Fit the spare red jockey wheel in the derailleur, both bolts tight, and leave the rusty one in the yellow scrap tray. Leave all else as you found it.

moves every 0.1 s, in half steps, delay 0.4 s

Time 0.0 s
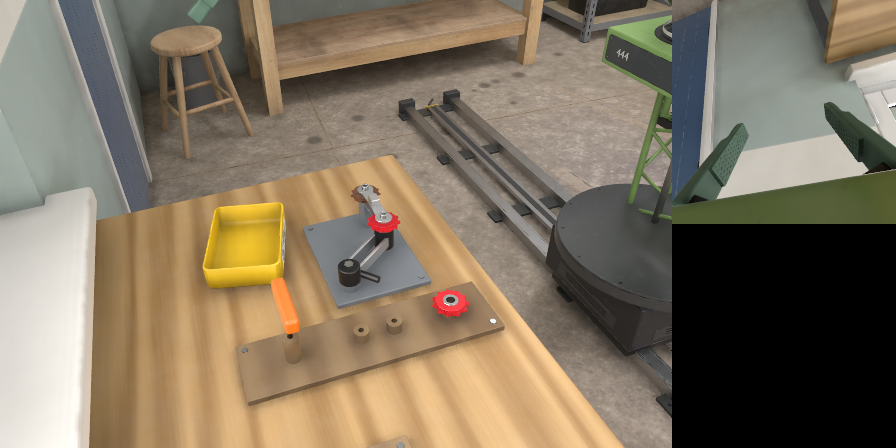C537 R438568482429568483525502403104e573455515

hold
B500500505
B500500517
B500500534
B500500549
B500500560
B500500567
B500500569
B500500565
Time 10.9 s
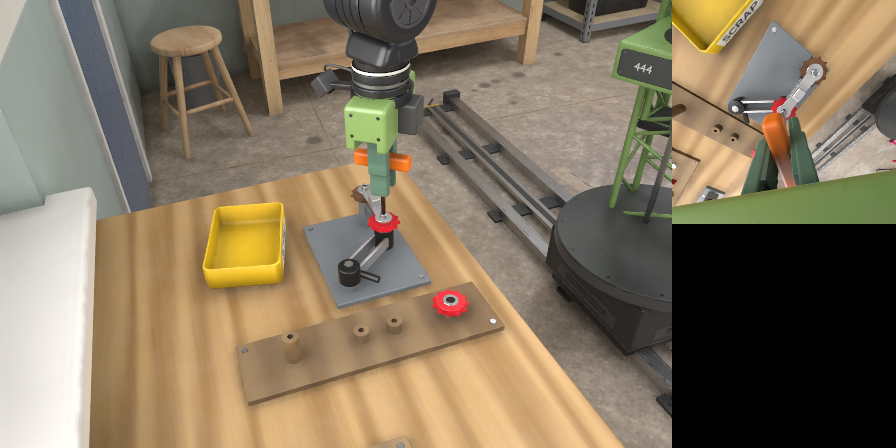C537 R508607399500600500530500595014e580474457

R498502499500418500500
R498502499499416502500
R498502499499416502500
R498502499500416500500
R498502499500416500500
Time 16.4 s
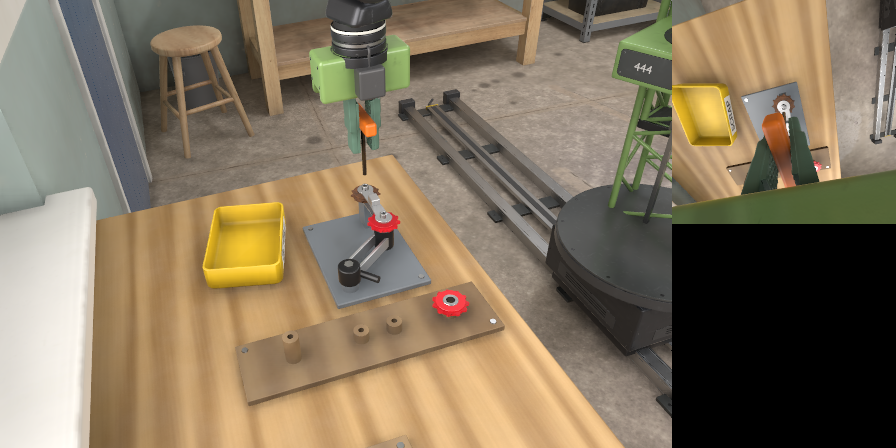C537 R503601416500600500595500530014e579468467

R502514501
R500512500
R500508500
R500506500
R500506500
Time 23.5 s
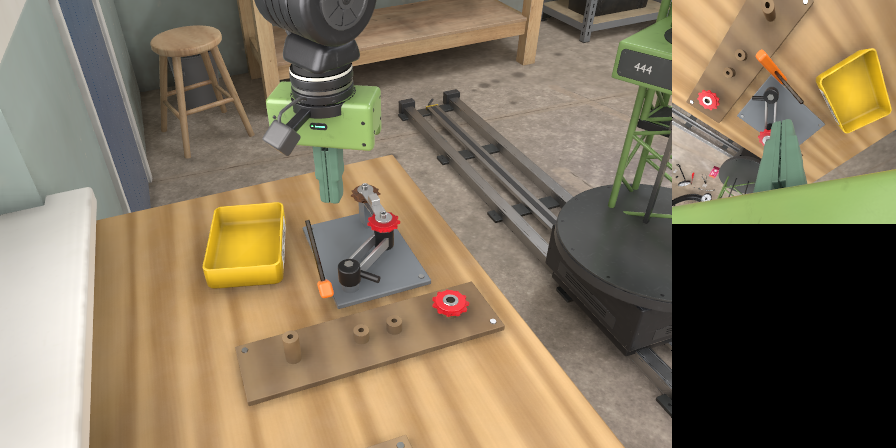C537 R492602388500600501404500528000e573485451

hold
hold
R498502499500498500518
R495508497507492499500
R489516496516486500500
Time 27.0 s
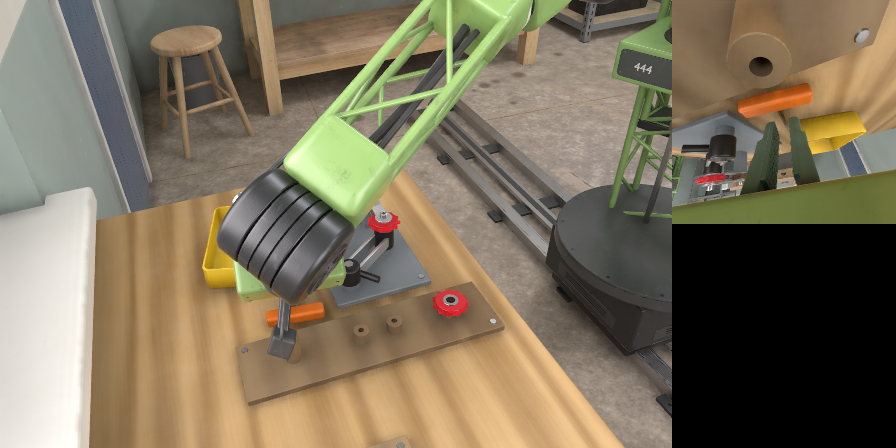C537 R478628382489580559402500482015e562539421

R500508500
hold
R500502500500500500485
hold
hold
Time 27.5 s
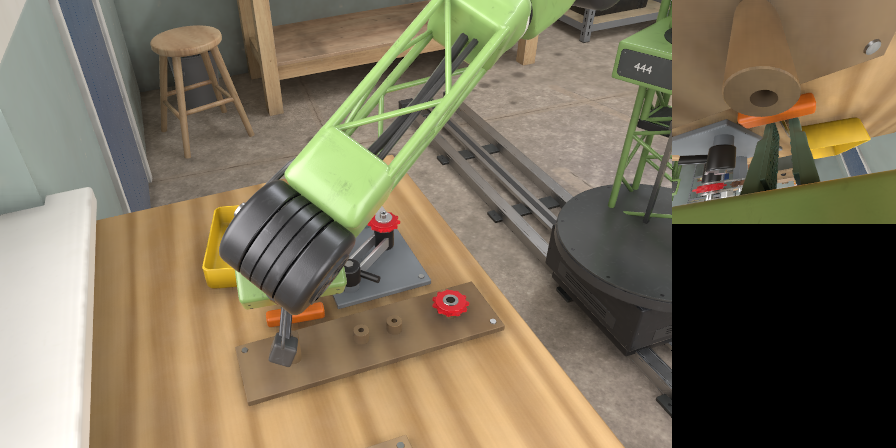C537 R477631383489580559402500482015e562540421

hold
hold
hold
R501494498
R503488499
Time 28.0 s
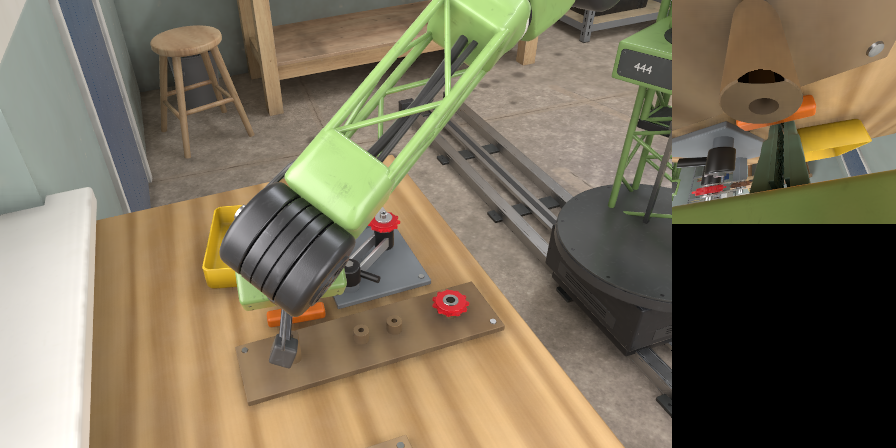C537 R477631383489580559402500482004e562540421

R504482497
R504478497
R504470497
R502460496
R501450494
R502444492
R504442493
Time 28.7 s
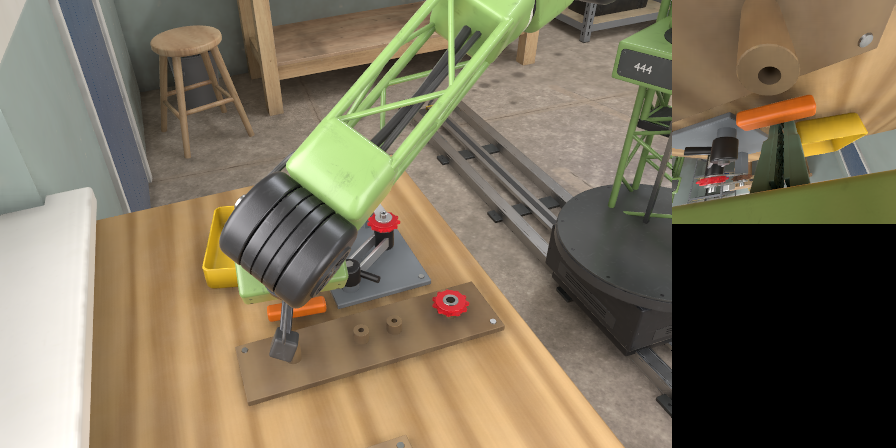C537 R478628382489580559402500482004e563538421

R504446493
R503456495
R500470496
R500486496493496496500
R499496493485494494500
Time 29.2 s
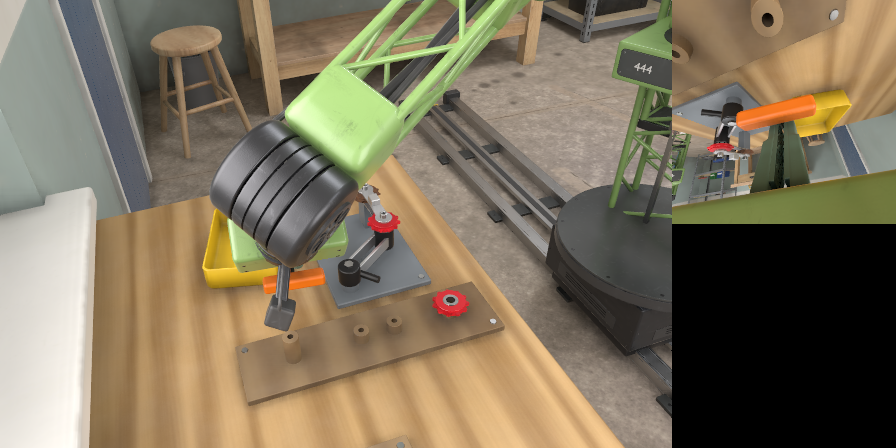C537 R479613380489580559402500482004e565532422

R501494487472490494500
R500498479459486491500
R501490473447486489500
R500490466438486489500
R502488462434490491500
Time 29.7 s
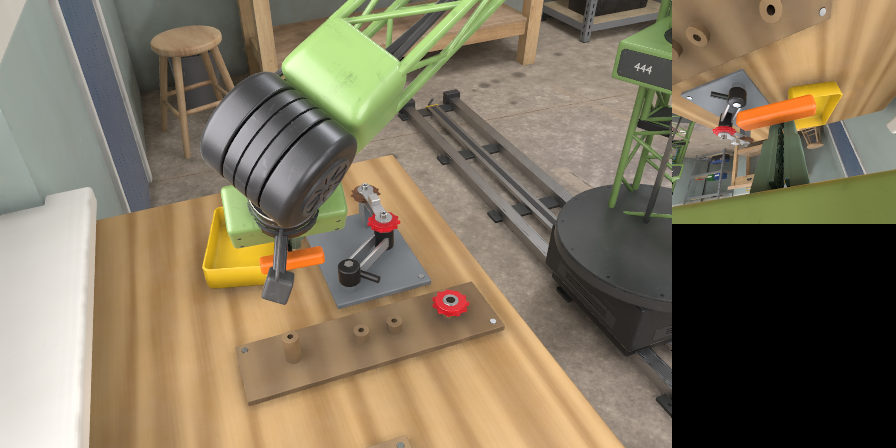C537 R479607379489584553402501478004e566524425

R502484462432496495500
R500486463437500495500
R499484468444504494500
R499486468449508493500
R500488470455510491500
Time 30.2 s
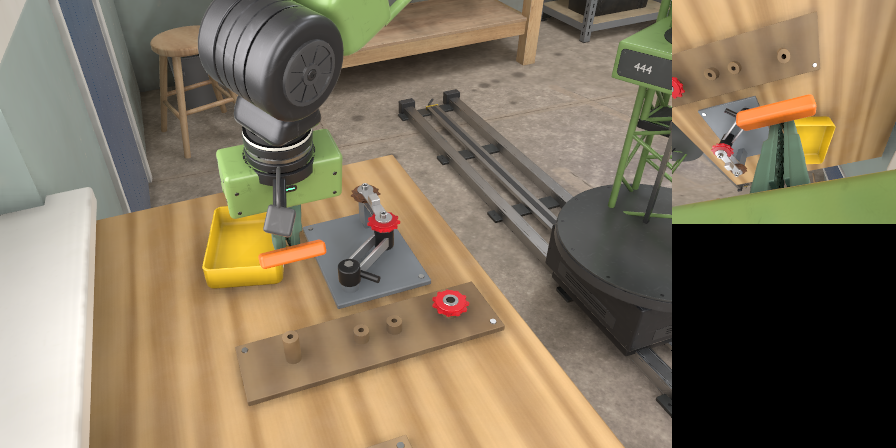C537 R480605370494600503405495468004e567502441

R499492472458510489500
R501496473462510486500
R501500473463510484500
R502502471463508484500
R500504475465510485500
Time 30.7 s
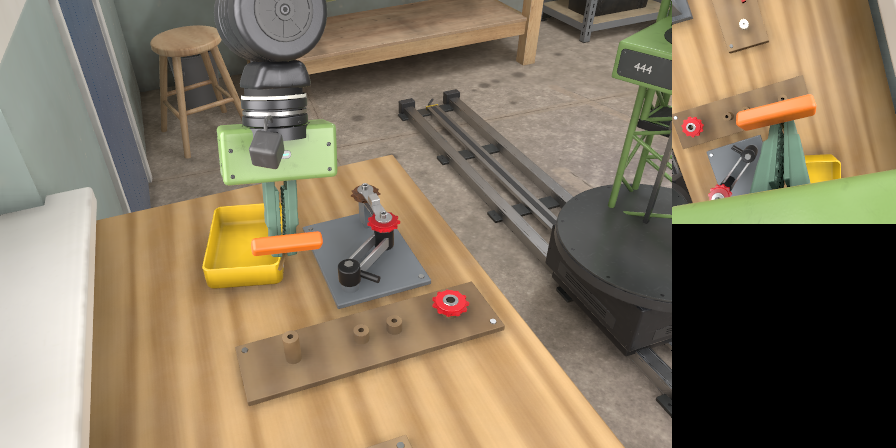C537 R480602362498592461404488477004e565495450

R499502477467510486500
R499502481472510489500
R499504486477508492500
R500502491486506497500
R500504496492504498500
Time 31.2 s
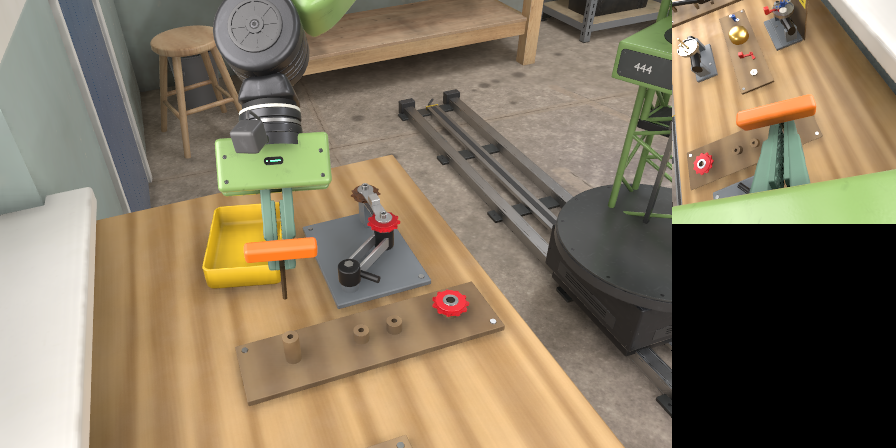C537 R480602355504574433401495489004e560497454

R501508498
R500518500
R500524500
R500522500
R500514500
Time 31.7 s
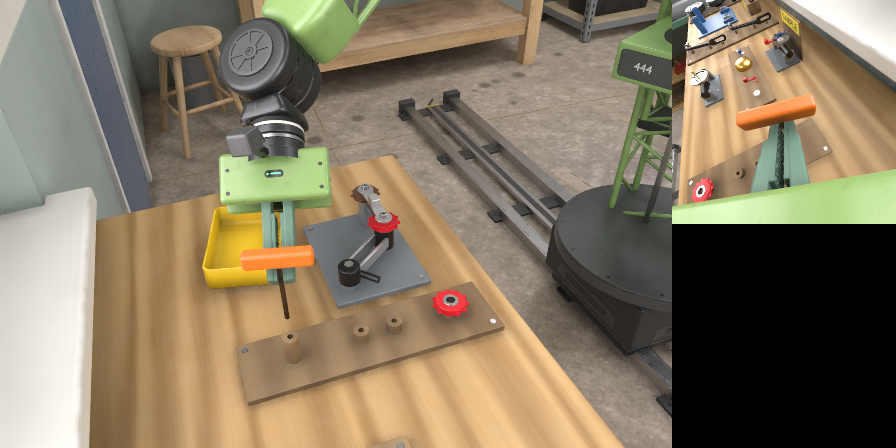C537 R480602351503560420400500496004e558500455

hold
hold
hold
hold
hold
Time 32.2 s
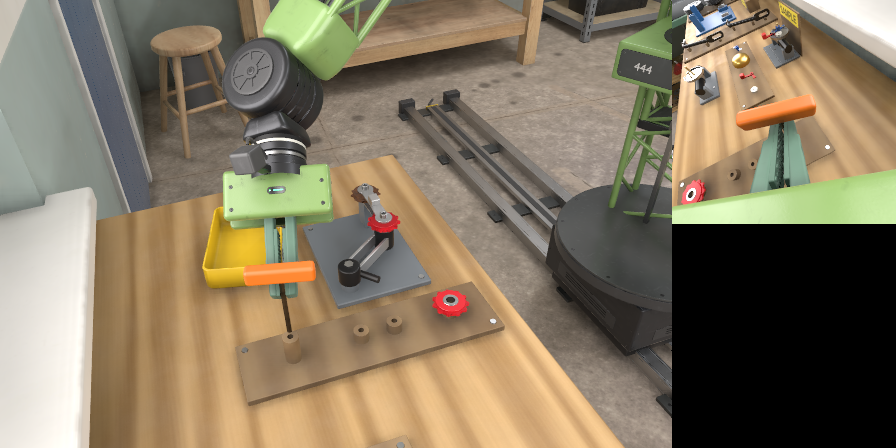C537 R480607351503560420400500496004e557502454

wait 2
R500502500
R500506500
R499508502
R499508502
R500508500
R500508500
R500508500
R500506500
R500504500
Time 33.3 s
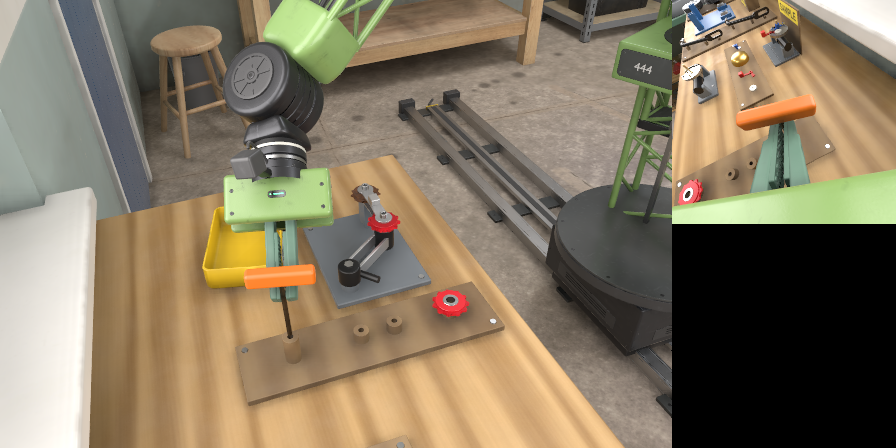C537 R480609352503560420400500496004e556503454

hold
hold
R500508500
R500514500
R500518500
R500518500
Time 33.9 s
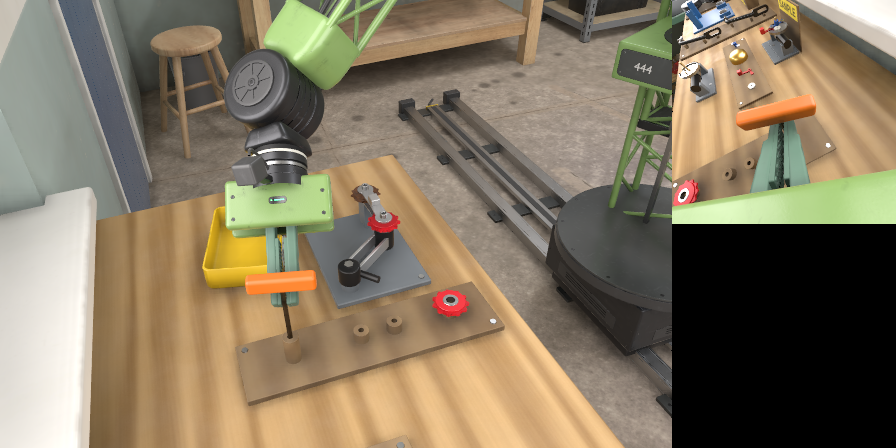C537 R480610352503560420400500496004e556504454

R500520500
R500520500
R500518500
R500514500
R500508500
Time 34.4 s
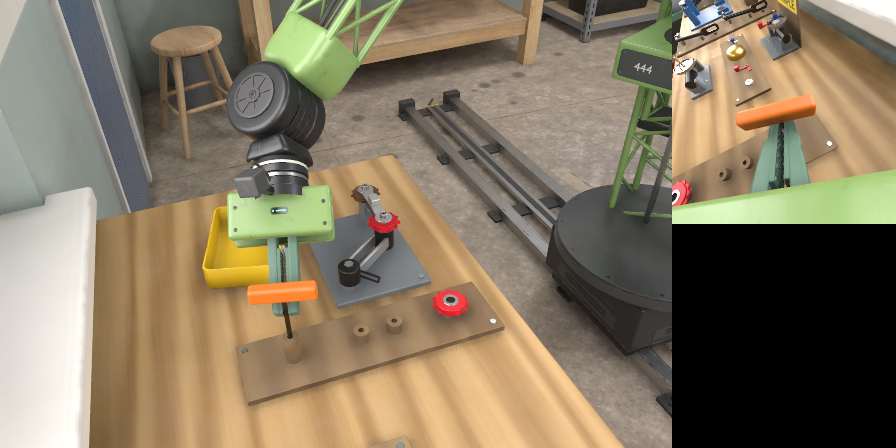C537 R480615352503560420400500496004e554506453

hold
hold
hold
R500500500500500500512
hold
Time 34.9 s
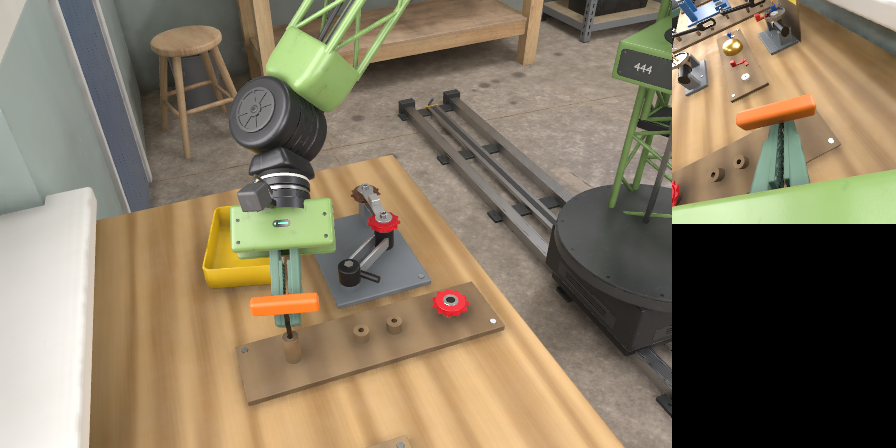C537 R480618352503560420400500496004e554508452

hold
hold
R500496504
R499490515
R498482524
R498476529
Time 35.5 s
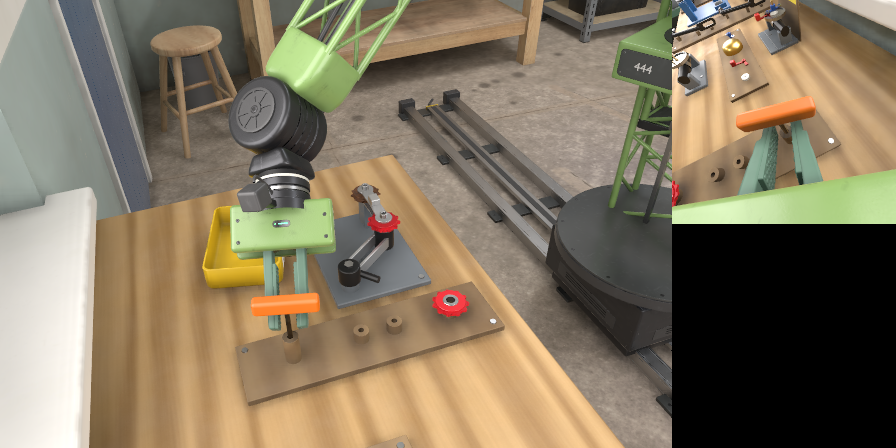C537 R480618352503560420400500496018e554508452

R499468531
R501456532
R502448538502502496497
R506444547504508489500
R506458547508518477500
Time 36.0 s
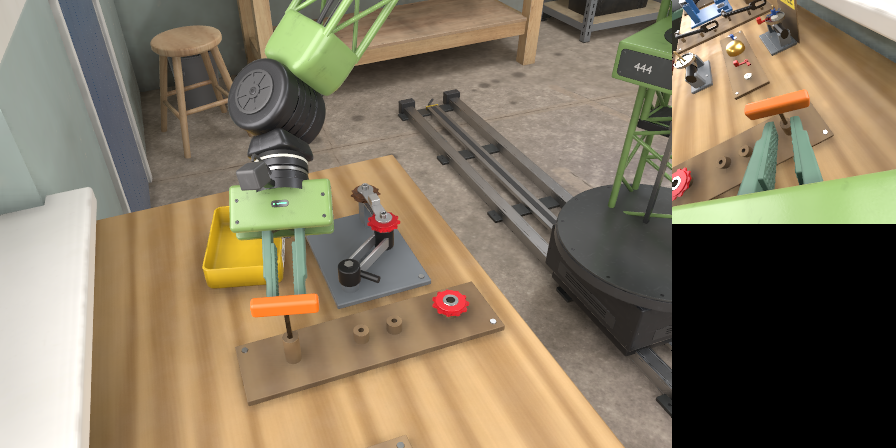C537 R480614357503560420400500496018e554505456

R508478534513530464500
R510496524516538454500
R512502525517542452500
R512502527518544455500
R513504526517544457500
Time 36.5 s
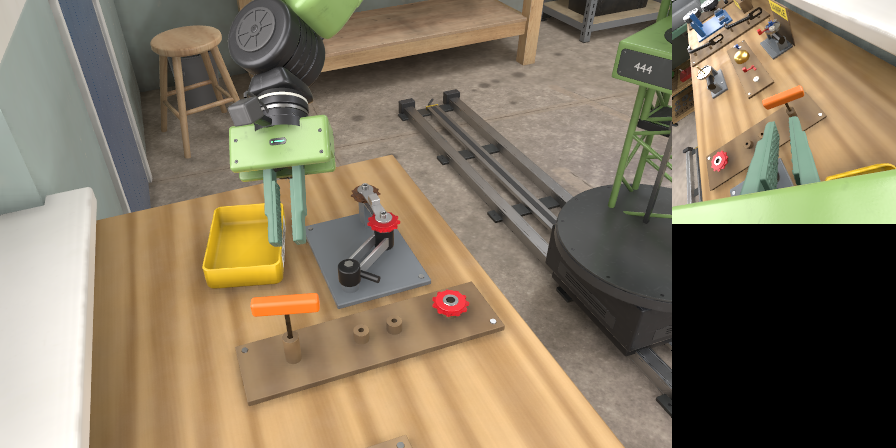C537 R481601369503564423402517510015e559491464

R513504526517546457500
R512508527517548457500
R514506528517548461500
R512506527518548462500
R512502527517550461500
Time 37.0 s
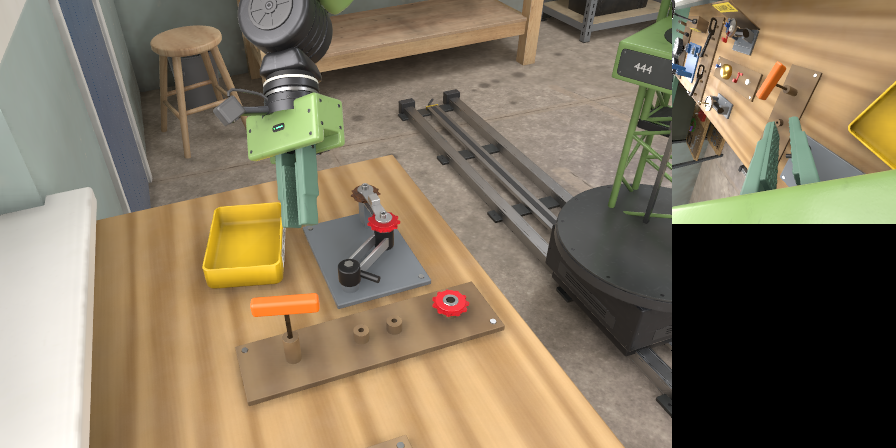C537 R484602376503574433430549552015e562486466

R512506527516552463500
R513506530517552466500
R514506528517554468500
R512504527517556468500
R512504527516556470500
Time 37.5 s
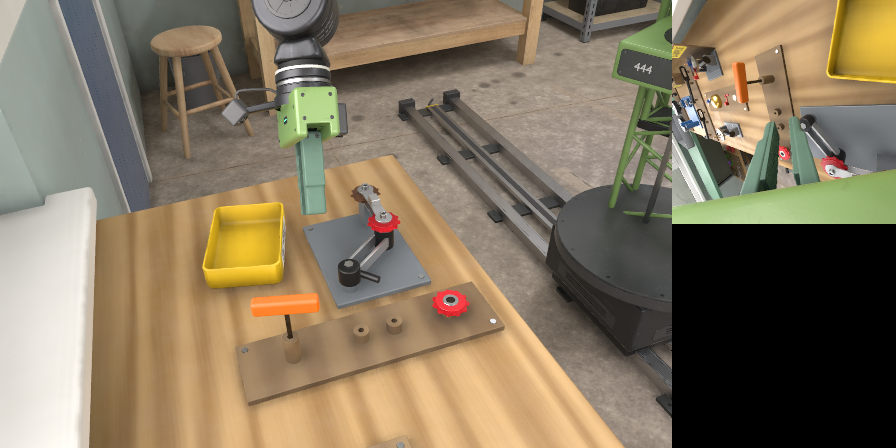C537 R488604383502583444481555581015e565482467

R513504530515556472500
R514504528517556473500
R514504528516558475500
R512504527517560477500
R514502528516560479500
